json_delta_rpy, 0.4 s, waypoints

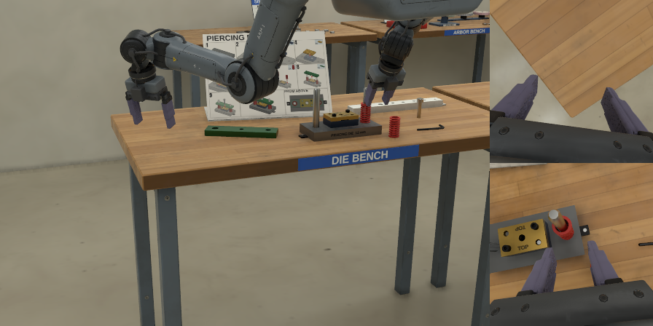R 394 -338 110, 49 -17 -86, -31 -95 1, 47. L 558 317 116, 11 -22 -97, -88 -48 1, 94. Base. Camera -956 1050 566, 78 -53 -32, -56 -83 -1

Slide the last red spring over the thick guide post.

{"right": {"position": {"x": -50.6, "y": -24.2, "z": 3.0}, "rotation": {"roll": 3.4, "pitch": 8.0, "yaw": -12.5}}, "left": {"position": {"x": 0.4, "y": 0.0, "z": 0.1}}, "base": {"forward": 0.0, "left": 0.1, "turn_left": 0.0}}
